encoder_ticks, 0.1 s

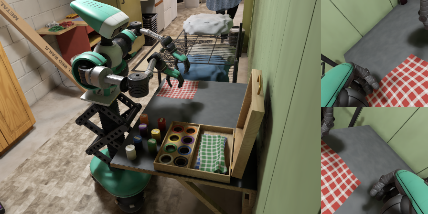R joints 97 18 -92 118 -132 84 -92, 412 100 120, 3 5 -100, 96 28 4, 34, tips 15 23 124, 21 71 125, 4 72 125, -13 72 122, -28 73 109. L joints 88 102 -85 139 68 -49 34, 409 299 120, 4 -5 -100, -98 20 -4, 34, tips 15 -22 124, 21 -71 126, 4 -71 125, -13 -72 122, -28 -74 109. Torso joints 217. Base. Camera 760 -1186 837, -28 79 -55, 96 28 -8
3147,2249,1002,3393,541,3001,999,34,15,23,124,21,71,125,4,72,125,-13,72,122,-28,73,109,3049,3212,1086,3627,2826,1491,2434,34,15,-22,124,21,-71,126,4,-71,125,-13,-72,122,-28,-74,109,217,0,0,2048

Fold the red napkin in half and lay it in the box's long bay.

3147,2252,1002,3394,541,2998,998,34,15,23,124,21,71,125,4,72,125,-13,72,121,-28,73,109,3049,3208,1086,3627,2824,1489,2437,34,15,-22,124,21,-71,126,4,-71,125,-13,-72,122,-28,-74,109,217,-7,34,2047
